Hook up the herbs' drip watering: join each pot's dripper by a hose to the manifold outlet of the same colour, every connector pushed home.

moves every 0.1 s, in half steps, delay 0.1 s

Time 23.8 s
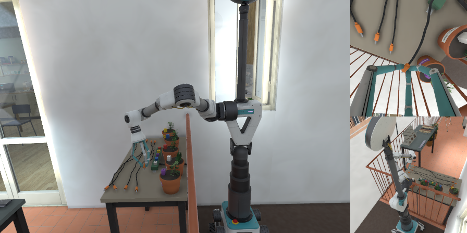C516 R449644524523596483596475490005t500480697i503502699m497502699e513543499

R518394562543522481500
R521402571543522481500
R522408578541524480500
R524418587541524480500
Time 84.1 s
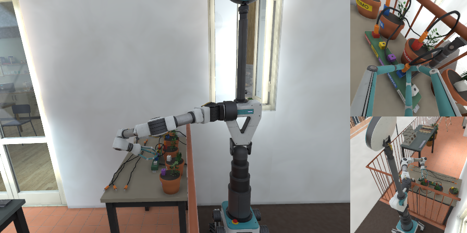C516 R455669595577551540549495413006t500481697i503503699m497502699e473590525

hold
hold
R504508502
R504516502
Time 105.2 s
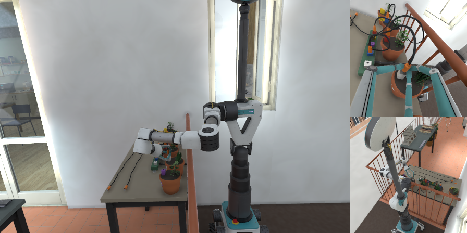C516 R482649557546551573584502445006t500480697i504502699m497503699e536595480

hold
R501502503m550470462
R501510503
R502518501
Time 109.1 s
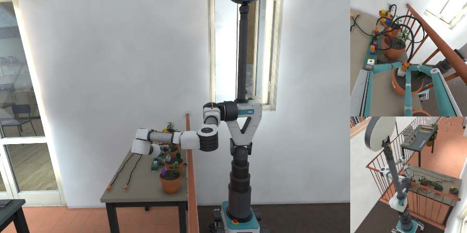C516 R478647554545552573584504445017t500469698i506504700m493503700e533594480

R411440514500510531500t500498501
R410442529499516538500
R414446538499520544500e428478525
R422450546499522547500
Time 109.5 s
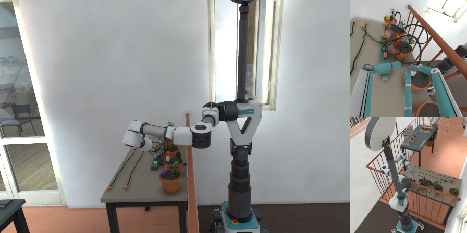C516 R463638556540559570578517440019t500467699i506504700m493503700e523590483

R426454551499524547500
R432456558498526546500
R436458562497526547500
R440460568495526547500
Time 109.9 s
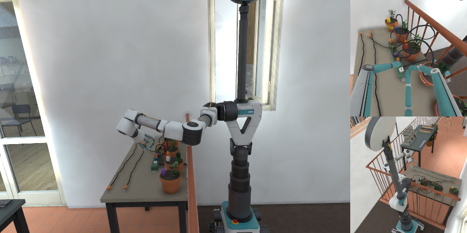C516 R451632563534569564563534430019t500467699i506504700m493503700e513587487

R444462573495526547500
R446464578495526547500
R448468584495526547500
R450470589493526546500
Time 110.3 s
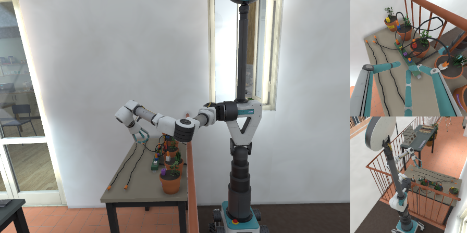C516 R440627574524578558542545421019t500467699i506504700m493503700e505585492

R454472593492526547500
R459476598490526547500
R461480601491528545500
R463484607491528545500
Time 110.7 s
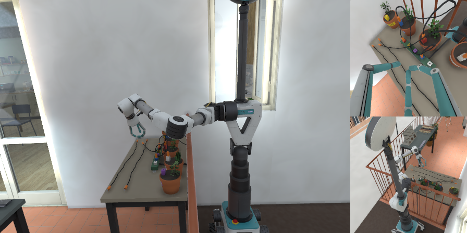C516 R432624588511585551517549415019t500467699i506504700m493503700e496582498

R464486609491528545500
R467490613490530544500
R469492616490530544500
R471498622488530543500
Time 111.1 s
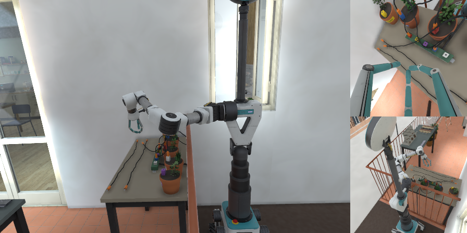C516 R425622604498589546492545411019t500467699i506504700m493503700e487579507

R474502625489530541500
R478506632489532541500
R479512634487534540500
R481518638487534540500
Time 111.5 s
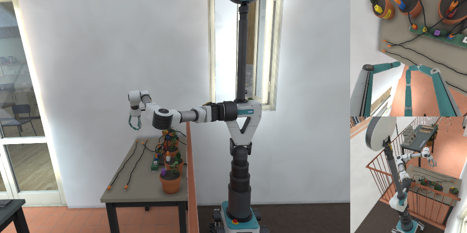C516 R419623624485590541467534412019t500467699i506504700m493503700e477575519

R484524641488536539500
R486532642487536536500
R488540643488538534500
R490550642488538534500
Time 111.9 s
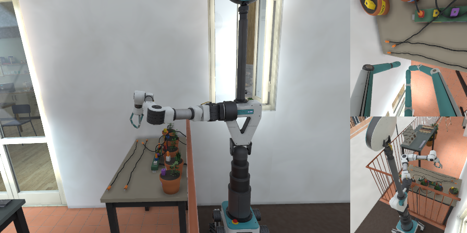C516 R415627645475589538445519419019t500467699i506504700m493503700e468574536

R493558641489540532500
R494568635489540530500
R496578630489540526500
R497590619490540524500
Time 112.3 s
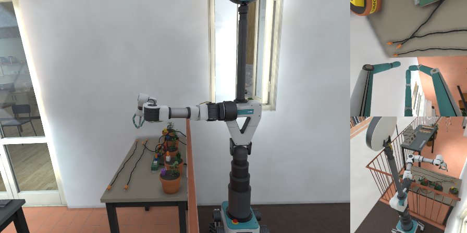C516 R413637667468587538427503432019t500467699i506504700m493503700e462577554

R499600611493540523500
R501614594496538518500
R500622578497532512500
R500622560498526504500
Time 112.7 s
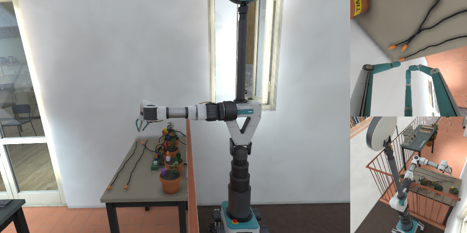C516 R412654685467585541414491450019t500467699i506504700m493503700e460582568

R499614542499518497500
R500590527499510493500
R502564514499504493500
R501536507
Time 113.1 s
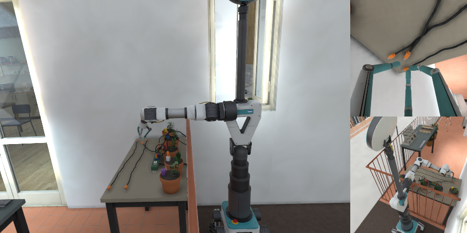C516 R412671692473586543409492458019t500467699i506504700m493503700e459585576

R503516504
R503504499501500498500
hold
hold
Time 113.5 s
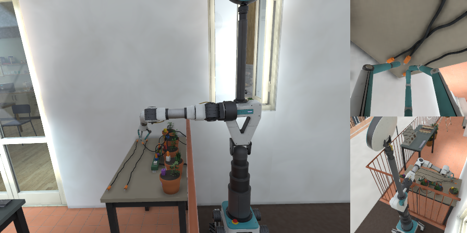C516 R412675693474586543409494459019t500467699i506504700m493503700e459586577

hold
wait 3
R502496496
hold
hold
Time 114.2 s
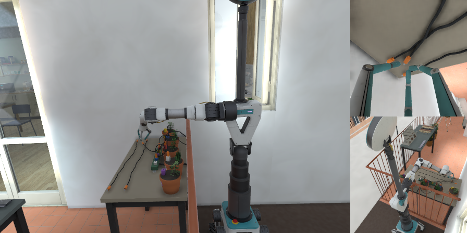C516 R412675693474586543409494459019t500467699i506504700m493503700e459586577

hold
hold
R501514503
R501530507500502500500
R501544507
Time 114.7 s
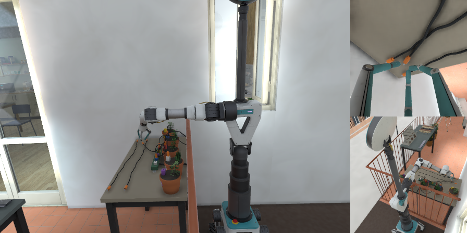C516 R411677693475586543409494459019t500467699i506504700m493503700e459586578

R502548505
R501538503
R502528501
hold
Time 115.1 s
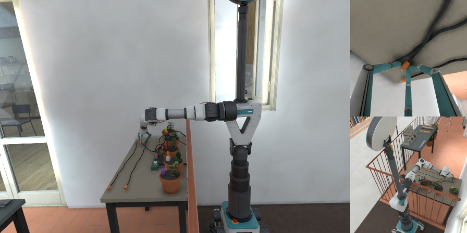C516 R411684694475587543409494459019t500467699i506504700m493503700e460588580

hold
hold
Ri501499500
Rt500499501
Rt500498501i501498499
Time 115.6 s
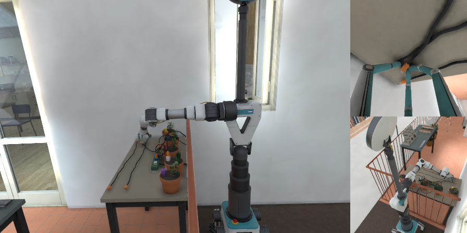C516 R411684694475586544409494459018t500467699i505503700m493503700e460588581

Ri502498499
R503502499t500503500i497499500m503499500
Rt500505500m505498500
Rt500505500i496500501
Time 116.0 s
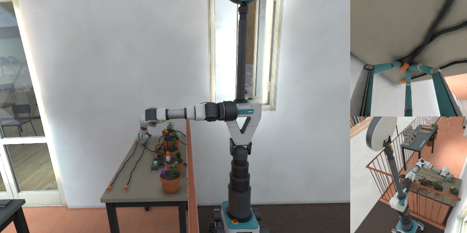C516 R411684694475586544409494459017t500468700i506502699m494502700e460588581

Rt500505500i495498500m506497500
Rt500505500i494498500m507497499
Rt500505500
Rt500501500m507498498
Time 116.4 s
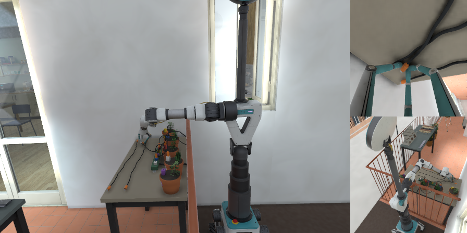C516 R411684694475586544409494459011t500474700i504501701m495501702e460588581

Rt500516495i478489489m525487487
R503500499t500533487i460478473m544477471
R503488499t500544480i447471458m556470456
R503470499i448471459
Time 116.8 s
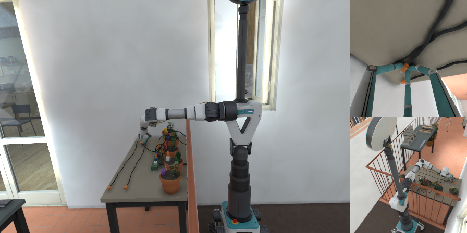C516 R411684694475586544409494459006t500478698i502500700m496500701e460588581

R503456499t500534487i455475468m549474466
R503452499t500527491i461478475m543477473
R504464500
R503478499i461477474m543477472
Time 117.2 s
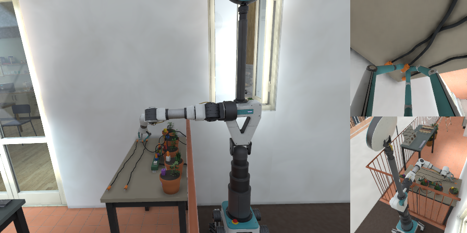C516 R411679694475586543409494459006t500479697i502501700m496501701e459587579

hold
hold
Rt500528490
hold
R503496499
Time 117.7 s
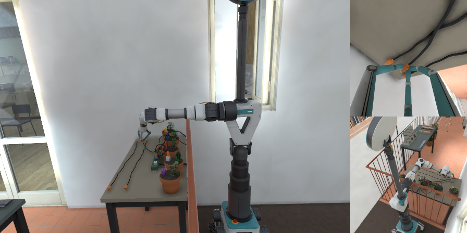C516 R411677694475586544409494459006t500479697i502501700m496501701e459587579

R504488497501498498500
R503476495504494493500
R503456490507488486500
R503438486511482478500
R503420477512478470500
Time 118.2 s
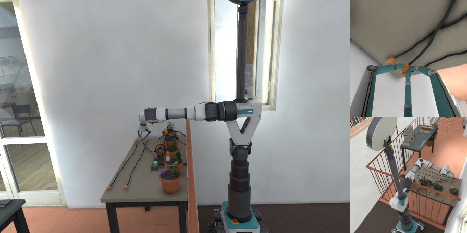C516 R411674693477587545410499456006t500479697i502501700m496501701e459585576

R503408466513474464500
R505406453513470460500
R505408445513470460500
R508414435513470460500
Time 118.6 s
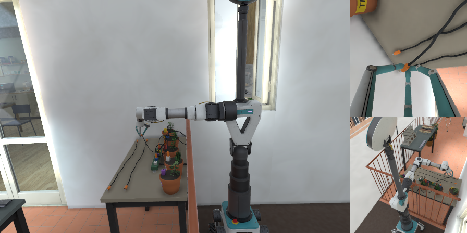C516 R412660688487587548420519444006t500479697i502501700m496501701e460582568

R509422427511470459500
R511428419510470458500
R512436412508470457500
R512444408506470456500
